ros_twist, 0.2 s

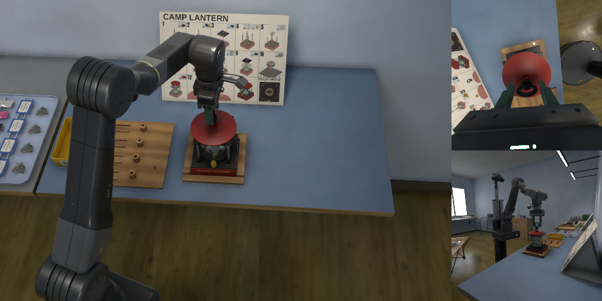R 647 -65 1000, -1 0 -100, -98 -18 1, 52. Camera -192 -496 2067, 55 26 -80, 39 -92 -3

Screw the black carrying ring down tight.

twist: {linear: {x: 0.000, y: 0.000, z: -0.002}, angular: {x: 0.01, y: -0.04, z: 2.05}}
gripper: {position: 0.052}
